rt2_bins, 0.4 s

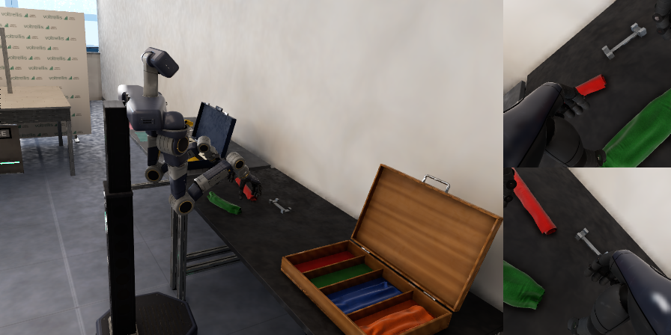R 480 -78 973, 0 2 -100, 93 37 0, 66, tips 15 6 124, 21 87 125, 4 87 125, -12 87 121, -27 90 109. L 424 115 974, 1 -3 -100, -99 -14 -1, 65, tips 15 -7 124, 21 -87 125, 4 -87 125, -12 -87 121, -27 -87 109. Base. Camera -260 -1729 1799, 39 85 -35, 92 -38 8

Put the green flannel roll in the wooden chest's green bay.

0 128 128 128 128 128 128 79 128 128 128 128 128 128 128 128 128 128 128 128 128 128 128 128 128 128 128 128 128 81 128 128 128 128 128 128 128 128 128 128 128 128 128 128 128 109 139 139
